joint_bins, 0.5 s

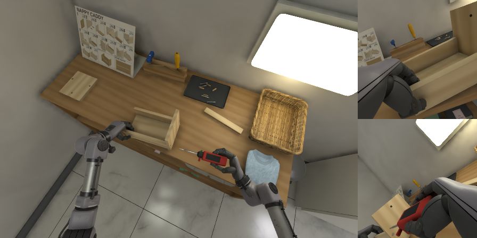R joints -26 23 98 143 -39 -48, 347 -163 890, 30 95 -7, 94 -28 21, 35, tips 18 19 124, 22 69 126, 5 68 126, -13 68 121, -31 62 109. L joints -2 15 101 44 -58 -17, 483 254 837, 7 -32 -95, -94 30 -17, 20, tips 16 -29 124, 22 -63 126, 5 -63 125, -12 -63 121, -31 -59 109. Torso joints 518. Base. Head 0 66. Camera 219 0 1608, 41 0 -91, 0 -100 0

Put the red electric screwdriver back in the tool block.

128 128 128 129 128 128 54 128 128 128 128 128 128 128 128 128 128 128 128 128 128 128 128 128 129 128 127 129 96 127 131 129 128 125 129 128 125 129 128 125 128 127 122 128 128 128 128 128 128 128
